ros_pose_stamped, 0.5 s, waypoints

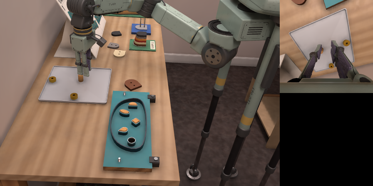R 748 -7 88, -1 1 -100, 51 86 0, 28. Base. Camera 740 935 687, -17 -78 -60, -98 17 6
pose: {position: {x: 0.7480, y: -0.0072, z: 0.0879}, orientation: {x: -0.266, y: -0.964, z: -0.003, w: 0.005}}
gripper: {position: 0.0281}
base: {forward: 0.0000, left: 0.0000, turn_left: 0.000}

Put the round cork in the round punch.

pose: {position: {x: 0.7707, y: -0.0487, z: 0.0625}, orientation: {x: -0.266, y: -0.964, z: -0.001, w: 0.002}}
base: {forward: -0.0002, left: -0.0001, turn_left: 0.000}
